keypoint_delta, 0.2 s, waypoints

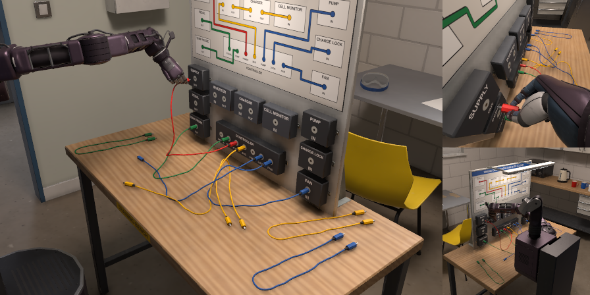R -139 490 1537, 32 75 58, 52 37 -77, 2, tips 12 29 105, 14 49 106, 5 38 53, -8 36 47, -18 35 43. Base. Camera 1568, 0 45 89, 100 0 0

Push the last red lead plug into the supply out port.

R511499515501504493496501500t505527487i504473486m500500501r500500500l501500500 B500500500
